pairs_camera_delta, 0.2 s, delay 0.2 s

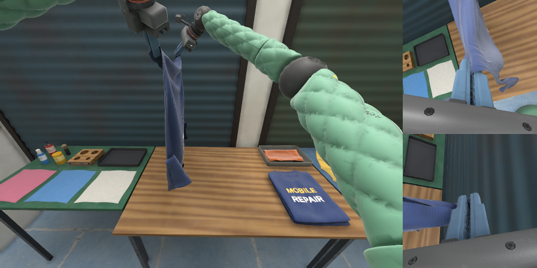R -131 -436 767, -68 36 64, -15 -92 36, 4. L -138 -247 425, -5 37 93, 79 58 -19, 2. Base. Head 0 29. Camera 1532, 0 -87 -49

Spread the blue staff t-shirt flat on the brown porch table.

R: position x=-2 y=+1 z=+1 rotation rx=+0.0 ry=+0.1 rz=+0.1 grip=-4 | L: position x=-2 y=+1 z=-2 rotation rx=-0.8 ry=-0.5 rz=+5.9 grip=-2 | base forward=+0 left=+0 turn_left=+0.0
